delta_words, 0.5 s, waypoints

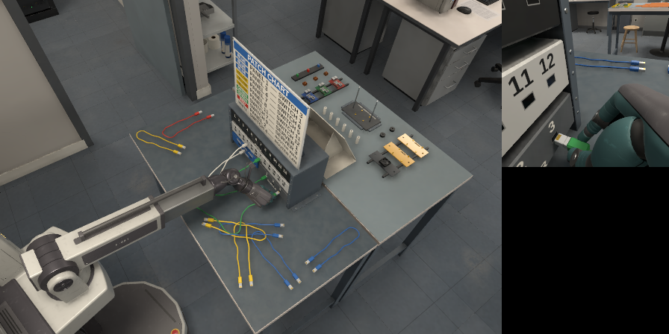R 95 1340 837, 49 77 42, 63 2 -78, 0, tips 18 37 123, 16 61 122, 7 32 70, -8 28 64, -17 31 56. Base. Camera 1400, 0 80 59, 100 0 0

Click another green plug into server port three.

R right 3 down 2 away 2 tipaway 0t500515494i502488497m500500500r500500499l501500501 B500500500
